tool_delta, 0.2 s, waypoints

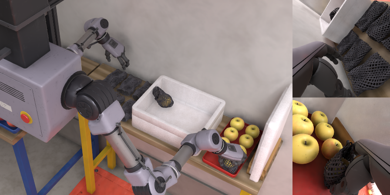R 394 1342 1047, 12 99 3, 98 -12 18, 56, tips 15 10 124, 24 82 126, 5 79 125, -12 43 56, -28 40 52. L -102 1274 1592, 13 97 22, -85 0 52, 81, tips 15 1 125, 25 -95 125, 5 -95 126, -11 -40 65, -27 -37 59. Base. Camera 1376, 2 69 73, 100 -3 0

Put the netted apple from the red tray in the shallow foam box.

R500500493500500500485t501512499i499492500m500494499r500499500l500500500 L500500500500500500501t500500500i500500500m500500500r500500499l500500500
